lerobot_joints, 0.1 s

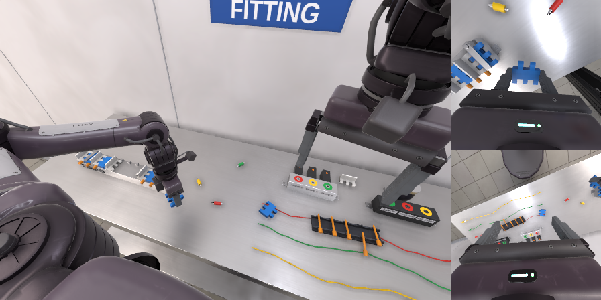R joints 146 11 -102 97 -84 54 173, 372 10 444, 0 0 -100, 0 100 0, 110. L joints 93 92 -108 119 -76 -8 -87, 331 407 96, 1 -1 -100, -39 -92 0, 56. Torso joints 855. Base. Camera 121 51 670, 60 41 -69, 57 -82 0
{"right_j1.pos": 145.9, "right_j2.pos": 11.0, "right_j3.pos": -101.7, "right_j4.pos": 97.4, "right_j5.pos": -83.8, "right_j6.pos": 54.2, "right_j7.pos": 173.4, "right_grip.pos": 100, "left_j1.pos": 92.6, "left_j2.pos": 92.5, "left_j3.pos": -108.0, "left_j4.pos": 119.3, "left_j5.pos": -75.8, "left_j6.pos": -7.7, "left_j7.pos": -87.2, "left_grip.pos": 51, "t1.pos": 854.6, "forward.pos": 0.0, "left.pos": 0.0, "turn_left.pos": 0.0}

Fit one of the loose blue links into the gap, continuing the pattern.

{"right_j1.pos": 145.9, "right_j2.pos": 11.0, "right_j3.pos": -101.8, "right_j4.pos": 97.4, "right_j5.pos": -83.8, "right_j6.pos": 54.2, "right_j7.pos": 173.3, "right_grip.pos": 100, "left_j1.pos": 92.8, "left_j2.pos": 96.8, "left_j3.pos": -104.8, "left_j4.pos": 112.2, "left_j5.pos": -78.7, "left_j6.pos": -5.2, "left_j7.pos": -75.6, "left_grip.pos": 43, "t1.pos": 854.5, "forward.pos": 0.1, "left.pos": -0.1, "turn_left.pos": 0.0}
